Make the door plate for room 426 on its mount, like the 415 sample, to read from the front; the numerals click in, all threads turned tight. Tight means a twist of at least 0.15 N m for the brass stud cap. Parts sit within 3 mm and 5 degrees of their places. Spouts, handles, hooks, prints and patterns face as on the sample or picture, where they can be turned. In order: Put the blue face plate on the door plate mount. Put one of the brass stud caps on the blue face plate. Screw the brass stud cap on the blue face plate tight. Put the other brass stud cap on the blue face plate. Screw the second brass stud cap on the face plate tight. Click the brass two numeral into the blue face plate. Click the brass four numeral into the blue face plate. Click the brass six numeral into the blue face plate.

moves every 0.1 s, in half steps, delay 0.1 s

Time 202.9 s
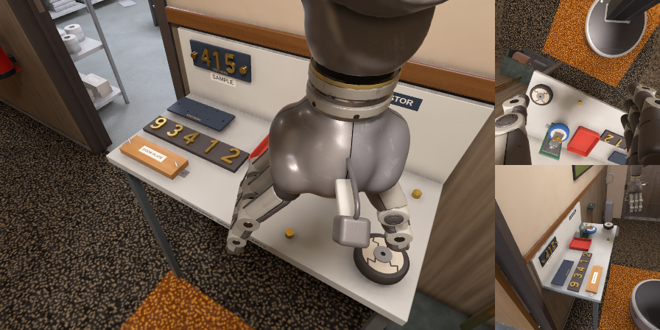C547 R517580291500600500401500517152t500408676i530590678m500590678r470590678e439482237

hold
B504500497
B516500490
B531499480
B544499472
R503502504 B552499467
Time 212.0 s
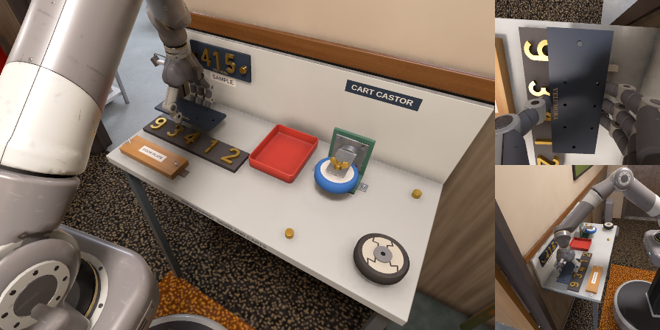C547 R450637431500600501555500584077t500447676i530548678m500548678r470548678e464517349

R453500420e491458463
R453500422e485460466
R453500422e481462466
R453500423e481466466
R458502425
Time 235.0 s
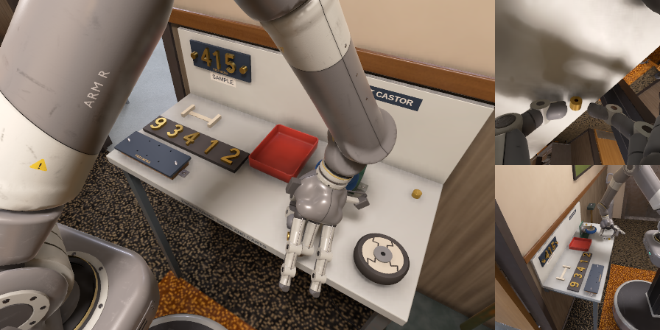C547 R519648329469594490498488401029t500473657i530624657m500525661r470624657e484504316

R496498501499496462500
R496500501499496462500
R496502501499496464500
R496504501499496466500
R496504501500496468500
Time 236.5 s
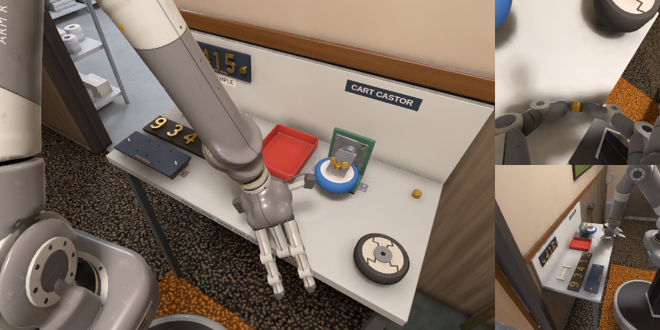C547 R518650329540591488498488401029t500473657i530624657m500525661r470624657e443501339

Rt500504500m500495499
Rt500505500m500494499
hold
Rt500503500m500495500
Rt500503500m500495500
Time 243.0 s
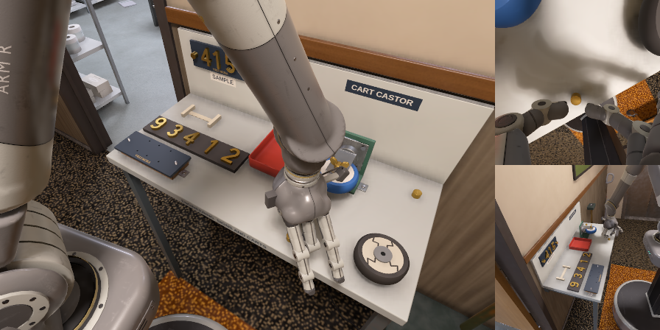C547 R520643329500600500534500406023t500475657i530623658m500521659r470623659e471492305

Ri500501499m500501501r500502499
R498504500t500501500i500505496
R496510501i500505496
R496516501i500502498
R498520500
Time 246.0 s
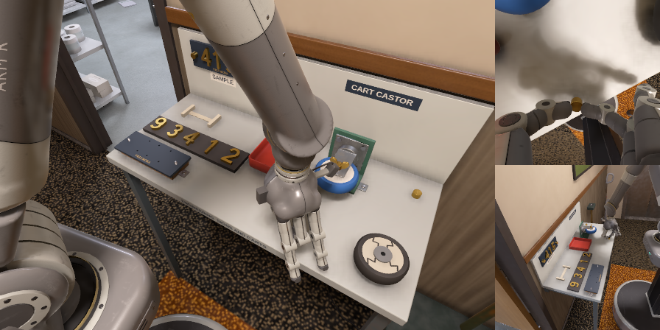C547 R514642332500600500537500407012t500480658i530602674m500515660r470602674e469491305

R423464557500468500500
R419472559500466500500
R415482562500464502500
R416490564500464502500
R416496564500464502500
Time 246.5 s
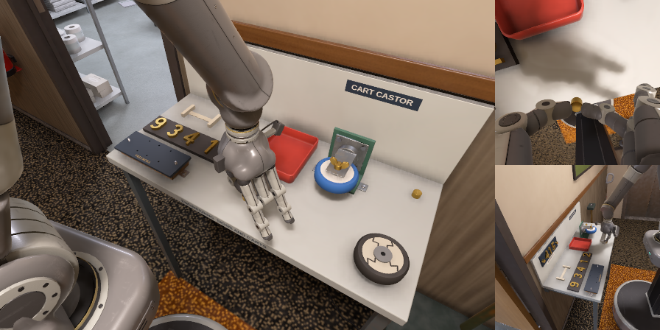C547 R493634349501600500564500423012t500480658i530602674m500515660r470602674e455486304

R414498564500464502500
R413500562500464502500
R415502562500464500500
R416502564500464500500
R415504562500466502500e494510531
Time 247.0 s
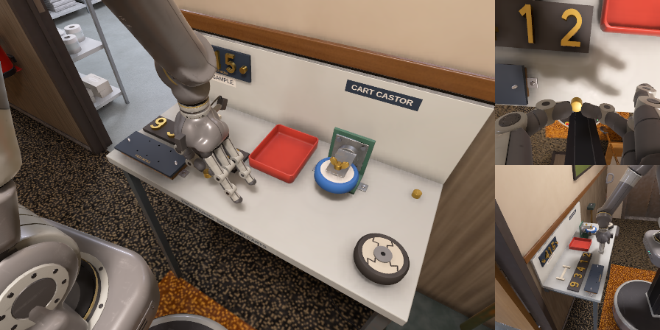C547 R470634367501600499587499450012t500480658i530602674m500515660r470602674e449486310

R419506559502470502500
R427508554502474502500
R439508544500482502500
R458510532
R478512517
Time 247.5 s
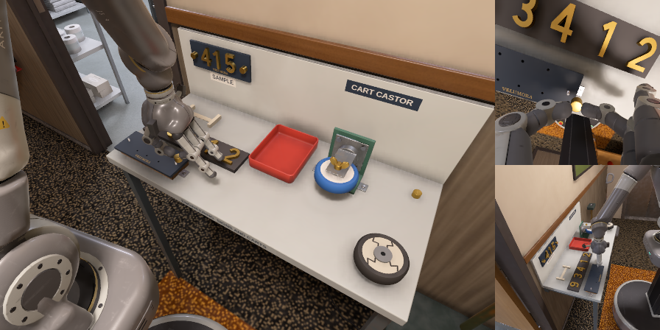C547 R450636381500600499596500471012t500480658i530602674m500515660r470602674e446490320

R491512507502500500500
R496508503
hold
hold
hold
R500506500
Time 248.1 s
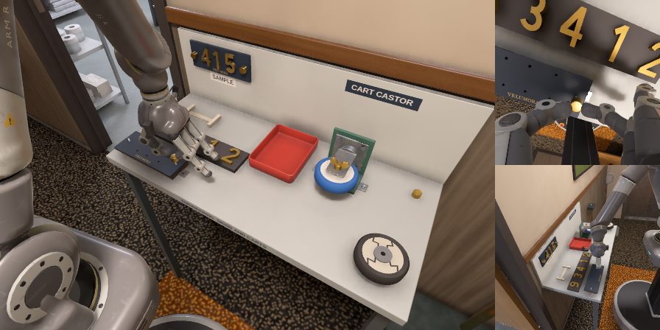C547 R448638383500600500596500471012t500480658i530602674m500515660r470602674e445491323

R500512502
R500514502
R500512500
hold
R500502500500502500500
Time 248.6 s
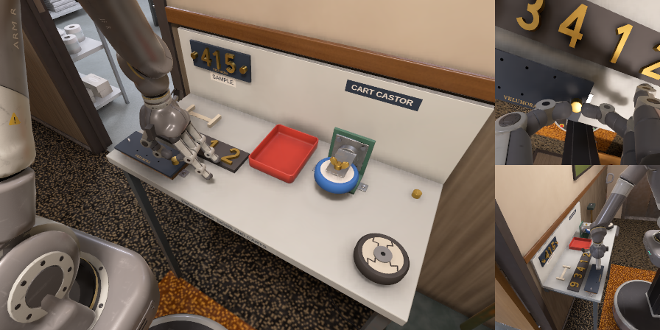C547 R448641384500600500596500471012t500480658i530602674m500515660r470602674e446492325

R500502498500514500500
R500502498500530500500
R500502498500540500500
R500502498500546500500
R500502498500548500500
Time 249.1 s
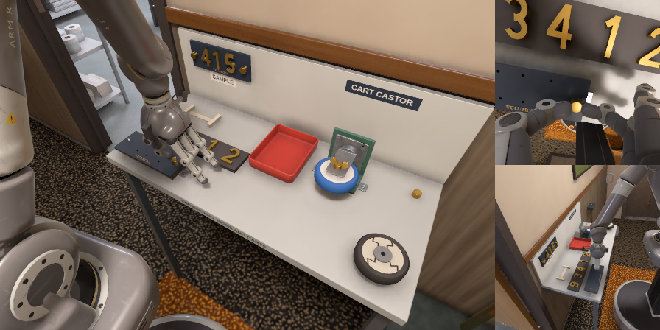C547 R448641383500600500589500454012t500480658i530602674m500515660r470602674e444492325

R498502498500544500500
R498502498500528500500
hold
hold
R500500500
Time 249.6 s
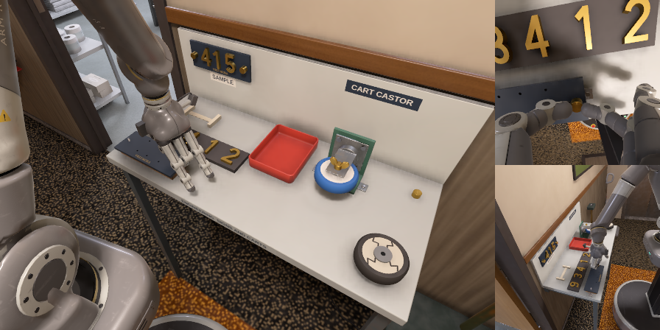C547 R448641383500600500571500429012t500480658i530602674m500516660r470602674e441492326

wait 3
Rt500504498i500506497m500493497r500506497
Rt500502499i500502499m500497499r500502499
Rt500499500i500499500m500501500r500499500
Rt500498500m500502500
Rt500496500i500498501m500504500r500498501
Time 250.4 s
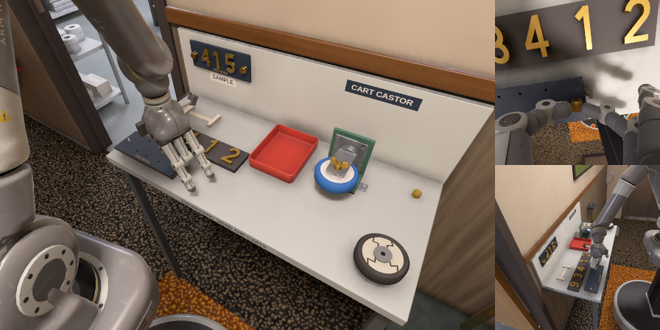C547 R448641383500600500571500429012t500480658i530602674m500516660r470603673e442492326

Ri500508495m500505500r500508495
Rt500498500i500515490r500514491
Ri500514490r500517488
R500500500500498500500i500512491r500514489
R497502492500478500500i500510492r500507494
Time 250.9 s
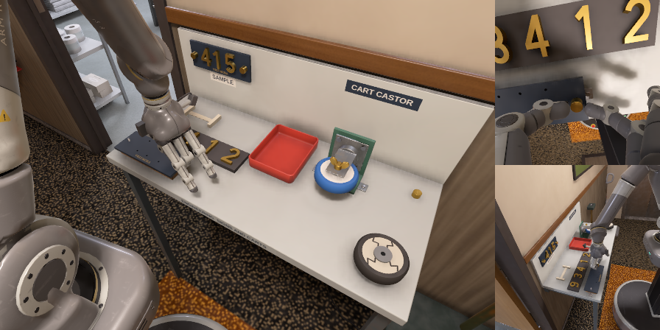C547 R448641383500600500571500429021t500477658i530615665m500521660r470617664e441492326

R494502485500452500500i500508494r500505496
R497504480500438500500r500505496
R503506477500436502500i500502498
R506506483500458502500i500502498
R503502494500484500500r500502498
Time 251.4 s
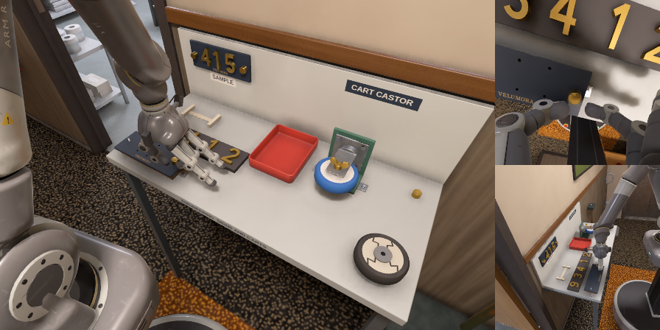C547 R448642379500600500595500469021t500476658i530622659m500521660r470623658e444491324

hold
hold
R511500509
R519500520
R518500528
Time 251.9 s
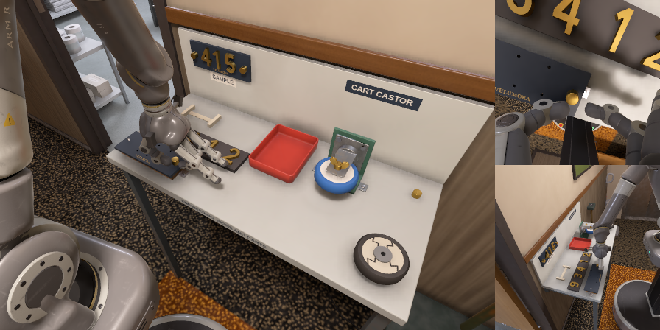C547 R449643379500600500596500472022t500476658i530622659m500521660r470625657e445491324

R523500535
R533502524t500505499
R542504511t500507499
R528504512t500510497
R500504516t500512496
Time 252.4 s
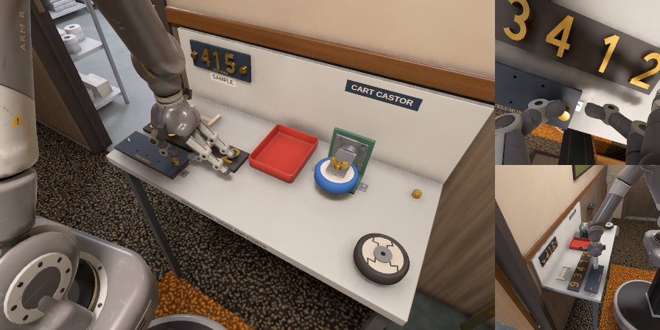C547 R455642386500600501596500472026t500472660i530622659m500521660r470625657e448493327

R464504515t500508497
R444500507t500501500i500503497
R455500492t500497501
R471498482
R482500474
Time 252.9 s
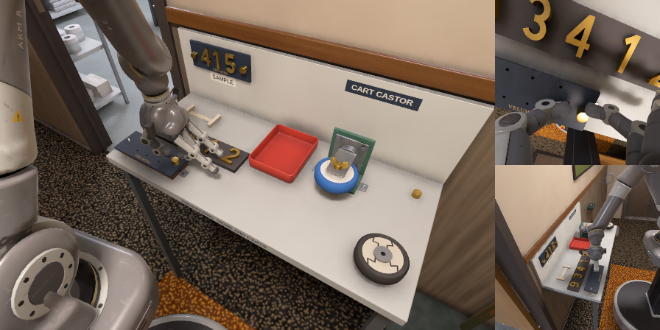C547 R446643387500600500596500472020t500479658i530622659m500522661r470625657e445494329

R481502466i500504496
R468502474m500493498
R460500489m500490497
R478500489m500486495e499496492
R504500483m500484494
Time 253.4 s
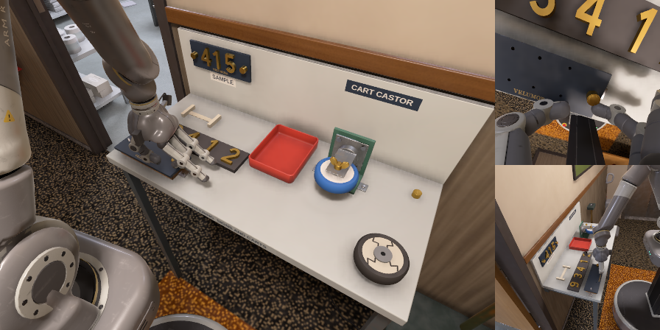C547 R440643381500600500596500471029t500477658i530622659m500529663r470625657e441492326

R536500485m500489495
R552500493m500499500
R545500506m500504502
R528500516
R518500526m500504501
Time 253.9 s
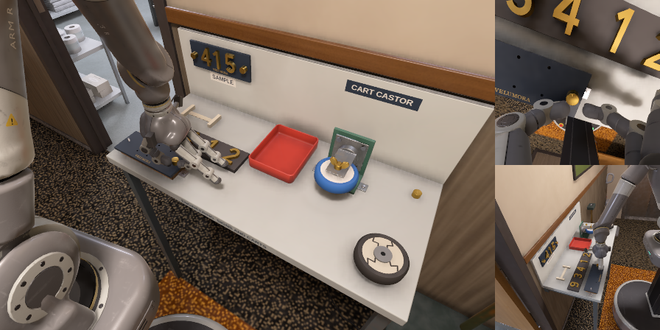C547 R449643379499600500596500472019t500476659i530622659m500518659r470625657e446492324

R521500536t500502499
R533502524t500505498
R542504511t500506498
R528504510t500509497
R500506516t500512496
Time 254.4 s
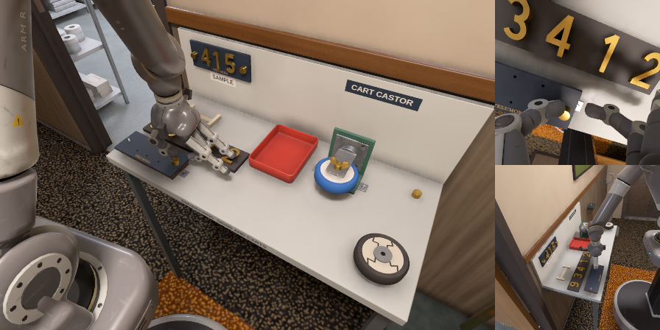C547 R455642386500600501596500472026t500471659i530622659m500521660r470625657e448494327

R464504515t500508497
R445500509t500502499
R455498494t500498501
R473498481
R482500474t500497501
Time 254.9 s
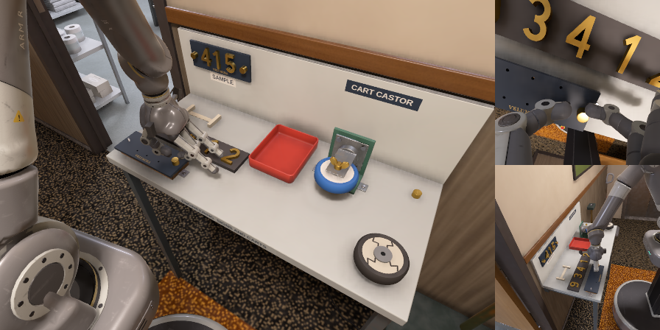C547 R446643387500600500596500472020t500479657i530622659m500522660r470625657e445494329

R481502466
R468502474m500494499
R460502487m500490498
R476504487m500486497
R502504482m500482495
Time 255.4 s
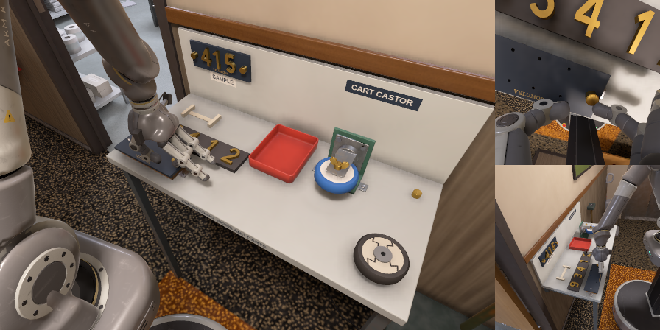C547 R440642381500600500596500471030t500477657i530622659m500530663r470625657e442492326

R534502485m500488496
R554500493m500499500
R545500506m500504501
R528500516m500505502
R518500526m500504501
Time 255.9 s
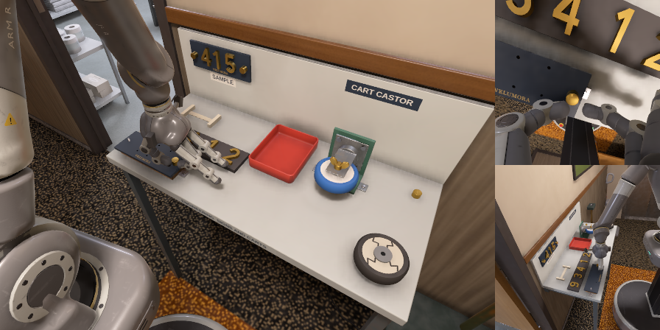C547 R449643380500600500596500472019t500475658i530622659m500518659r470625657e445492324

R521500534t500503499e516512516
R533502524
R542504509t500506498
R526504511t500510497
R498506516t500513495
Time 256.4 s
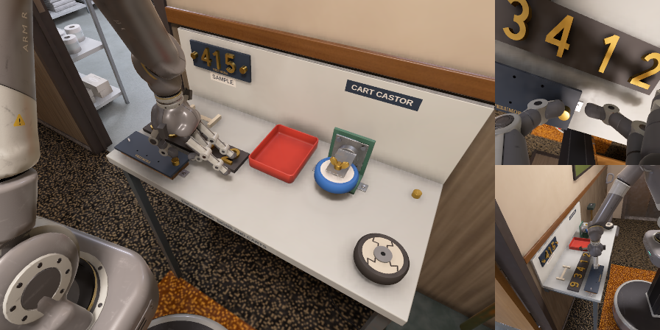C547 R455642386500600501596500472027t500471660i530622659m500521660r470625657e449494327

R466504515t500509497
R447500509t500502500
R455498494t500498501
R471500482500500500500t500496501
R482500474t500497501
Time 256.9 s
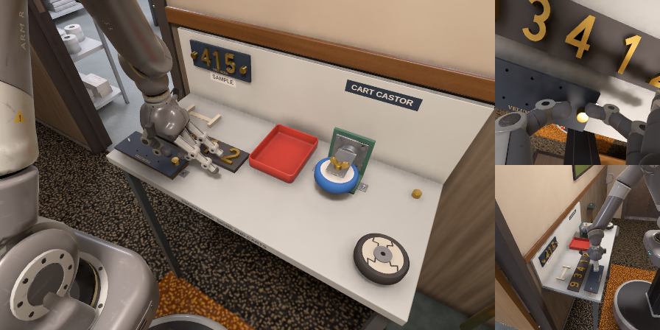C547 R446643388500600500596500472019t500479657i530622659m500522660r470625657e445494329

R481502464
R468502472m500494498
R460502487m500490498
R476504487m500486496
R504502483m500484495
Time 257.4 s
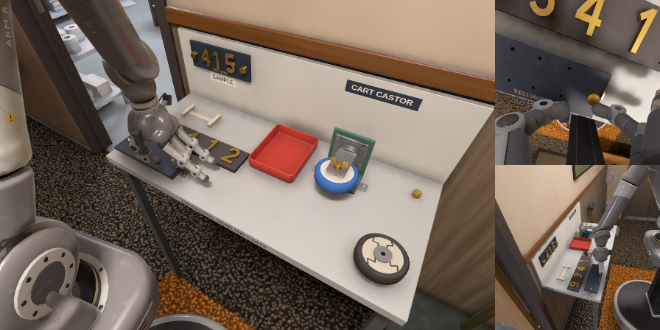C547 R440643381500600500596500471029t500477658i530622659m500529662r470625657e442492326

R536500485m500489496
R553500491m500499500
R536500497m500504502
hold
hold
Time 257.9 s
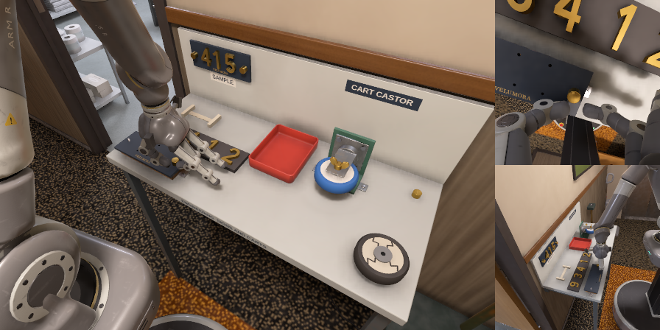C547 R448643379500600500596500472018t500477658i530622659m500519659r470625657e445492324

R500500498
R504500501m500501500
R509500509
R517502518
R518502526
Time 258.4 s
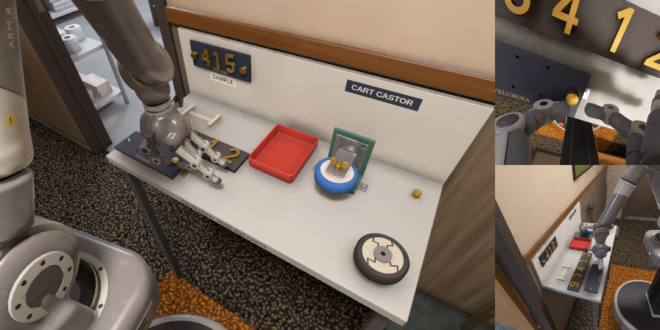C547 R449643379500600499596500472021t500476658i530622659m500521660r470625657e445492324

R523500535
R533502524t500505498
R542504511t500507498
R528506510t500510497
R500506516t500512496
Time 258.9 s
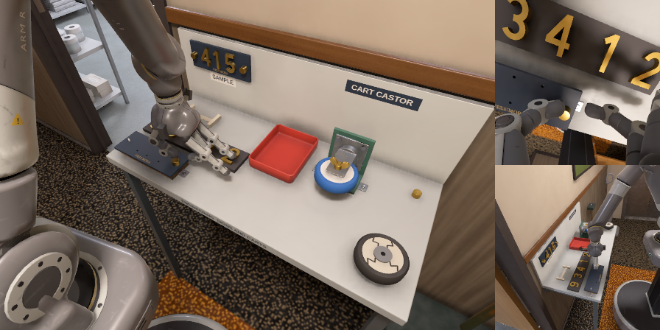C547 R455643386500600500596500471026t500471659i530622659m500521660r470625657e448494327

R464504515t500508497e489506512
R444500507t500501500e480500505
R455498492t500498501e480494499
R474498483t500497501e487492492
R483500476
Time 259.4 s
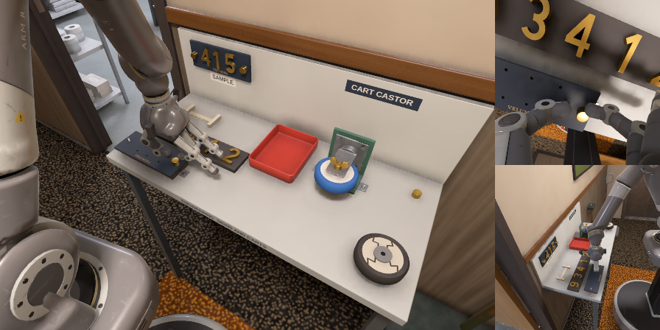C547 R446643387500600500596500472020t500479657i530622659m500522660r470625657e445495329

R481502466t500498500
R468502472m500494498
R460504487m500490497
R476504487m500487497
R504504481m500483496
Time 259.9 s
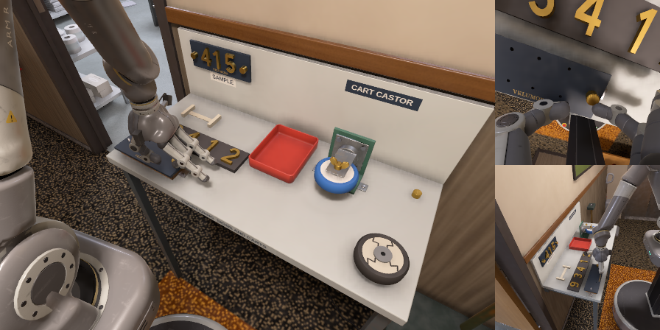C547 R440643381500600500596500471029t500477657i530622659m500529662r470625657e442492326

R536500485m500489497
R554500493m500499500
R545500506m500504501
R529500518
R518500526
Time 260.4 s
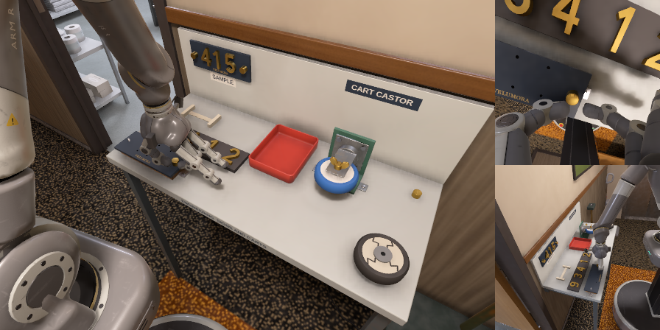C547 R449643379499600500596500472020t500475658i530622659m500519659r470625657e445492325

R520500532t500503499
R533502522t500505499
R542504511t500507499
R528506512t500511497
R500508516t500513495
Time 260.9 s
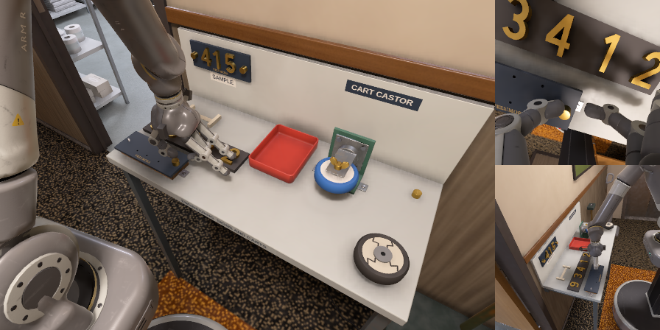C547 R455643386500600500596500471026t500471660i530622659m500520660r470625657e448494327

R464504515t500509497
R445500509t500501500
R455498494t500498501
R471498482t500496501
R482500474
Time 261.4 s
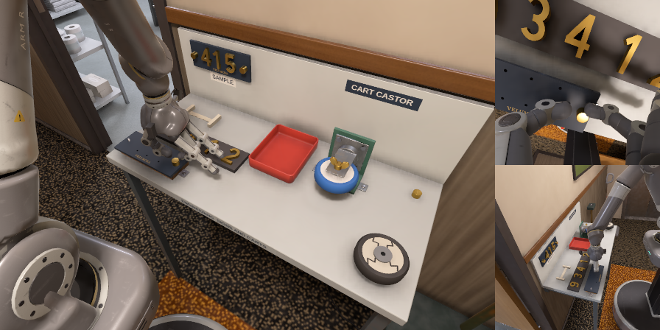C547 R446643387500600500596500472019t500479657i530622659m500521660r470625657e445495329

R481504464
R467504468
R460500485m500490497e489496495
R476500489m500487496e497494492
R504500481m500483494
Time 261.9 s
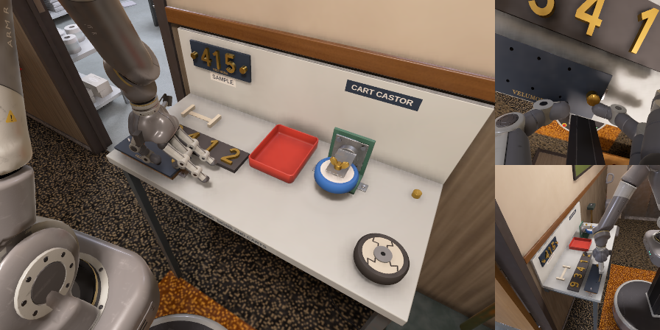C547 R440644381500600500596500471029t500477657i530622659m500529663r470625657e442493326

R532500486m500489496
R546500494m500499500
R532502510500500498500m500504501
R511502521499500494500m500505502
R503504522497500494500
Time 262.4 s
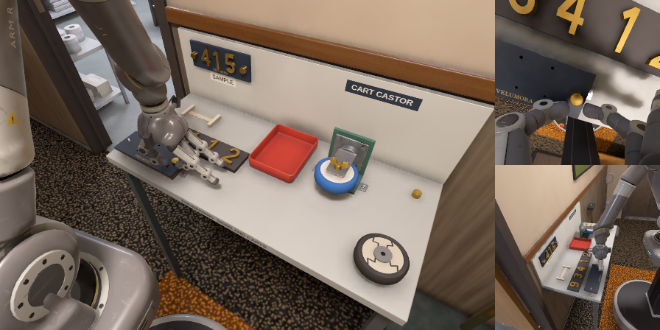C547 R447644380501600500596499472018t500477658i530622659m500519659r470625657e445492325

R502504518497500494500
R504502512
R501500504t500505500i500502498m500496500
Rt500506500m500495500
Rm500495500
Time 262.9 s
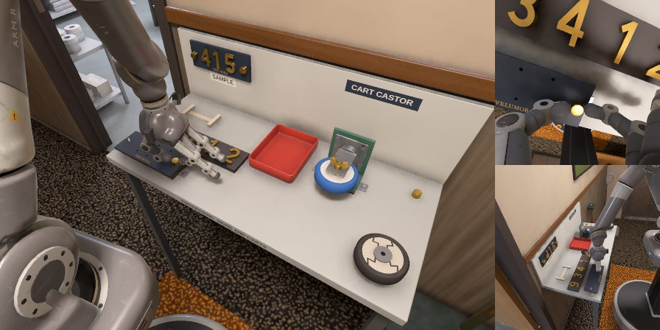C547 R448644384504600498596496472017t500478658i530622660m500519660r470625657e443494329

Rt500503498m500494497r500499501
Rt500511493i500499500m500481488r500494505
Rt500518488i500496503m500470479r500493506
R500500498500506500500t500520487i500494505m500468477r500493506
R500500498500538500500t500521487i500495504m500468478r500492506
R500500498500572500500i500496503r500492506
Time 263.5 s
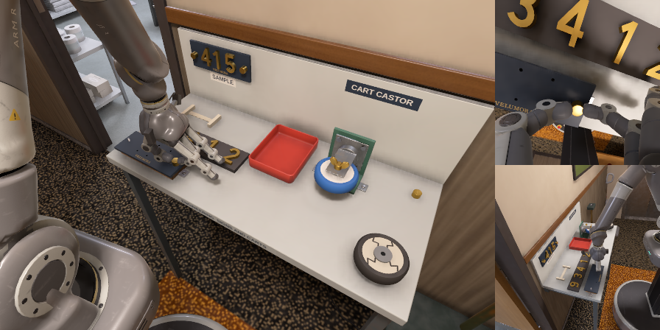C547 R448644384504600499595496470013t500481657i530614666m500517659r470619662e443494329

R500500500500588500500i500496503r500492506
R500500498500590500500r500492505
R497502496500590500500r500492505e482502504
R498504498500584498500
R498504498500552500500i500499501r500494503
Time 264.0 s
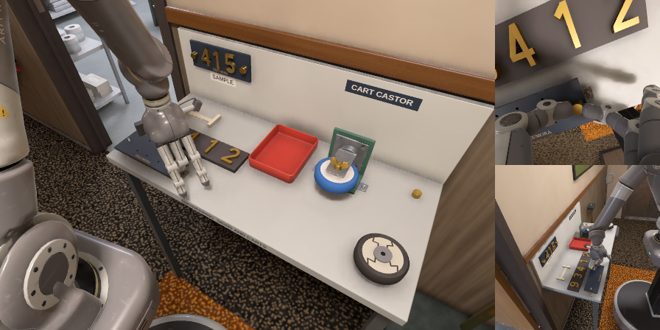C547 R448644383502600497547496412012t500482657i530609669m500517659r470606671e438494330

R498504498500518500500
Rr500495502
Rr500495502
R498504498500504500500
R498504498500522500500r500496502
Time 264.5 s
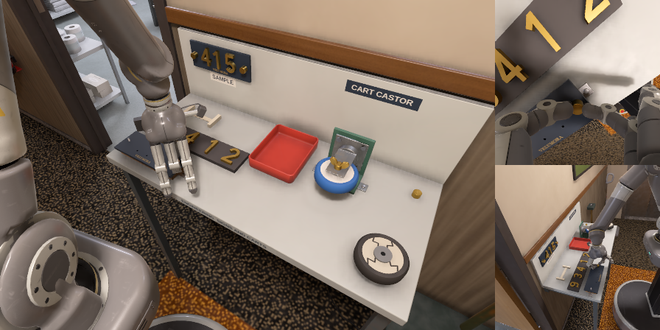C547 R448644383501600496526496403012t500481657i530607671m500517659r470598675e436494330

R498504498500538500500
R498504498500528500500
hold
hold
R500500500
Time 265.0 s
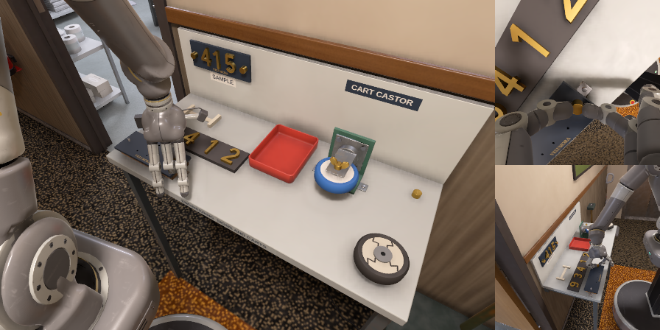C547 R448644383500600496506496400012t500481657i530606671m500517659r470594677e435494330

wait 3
Rt500518489i500501499m500472482
Rt500508496i500501500m500487494
Rt500499500i500501500m500500501
Rt500498500m500502500
Rt500496500m500503500
Rm500503500
Rm500502500
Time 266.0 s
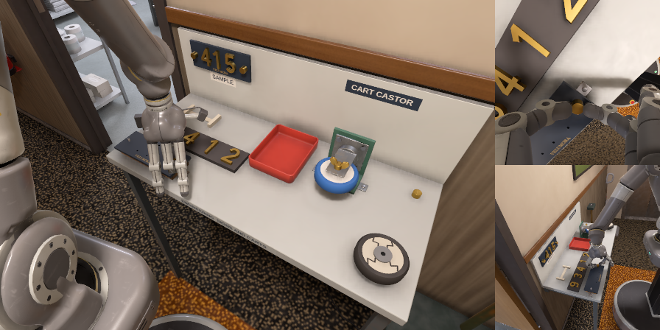C547 R448644383500600496506496400016t500479657i530606671m500519660r470594677e435494330

hold
R500500500500498500500t500499500i500508495r500511494
R496502499500474500500i500511492r500517491
R491502495502442500500i500509494r500517490
R491502493502424502500i500509493r500516489
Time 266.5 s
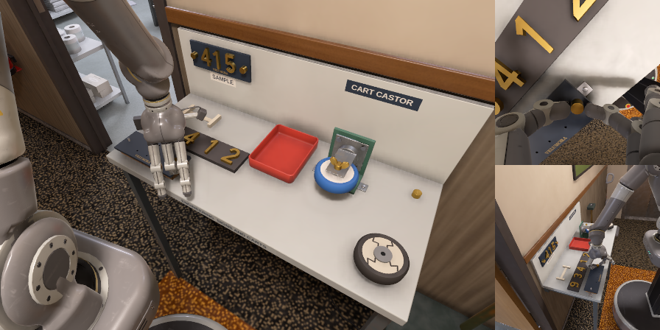C547 R447644383501600496521496402020t500477657i530613667m500521660r470607670e435494330

R495500491502420502500i500508493r500514489
R498498488502420502500i500508493r500511491
R502496486502422502500t500500501i500508493
R508496485502422502500i500505496r500503497
R512498486501422504500i500504496r500502499
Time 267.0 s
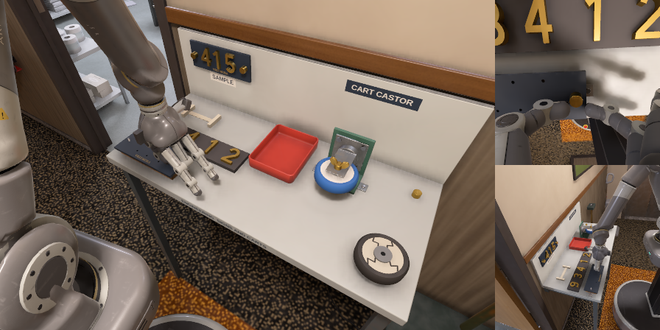C547 R446644380501600500583499444020t500477658i530622659m500521660r470623658e440492327

R516498500500448502500
R520498513
R517500524500498500500i500501499e520508511
R521500538e518512516
R534500542
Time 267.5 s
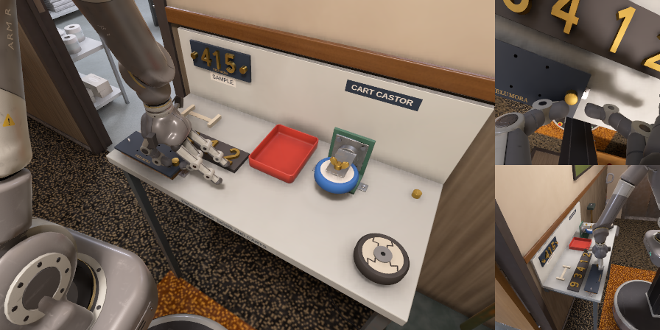C547 R449644379500600499596500473022t500475658i530625657m500521660r470625657e446492326

R548500542t500503499
R542502555
R525502569t500510497
R499504571t500514497
R470512530t500515496
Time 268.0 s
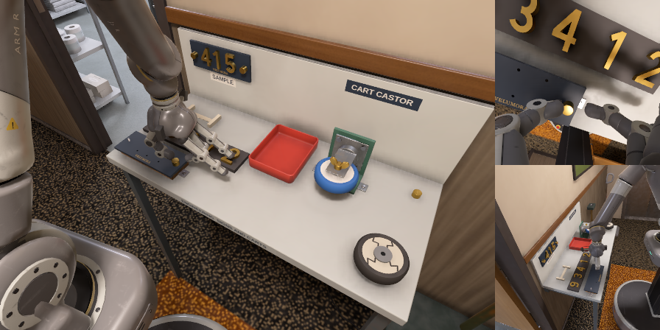C547 R453642387500600501597500475026t500471659i530625657m500521660r470625657e448494327

R455500494t500504499
R463494481t500499500
R477500477t500497501
R482504470
R469504468
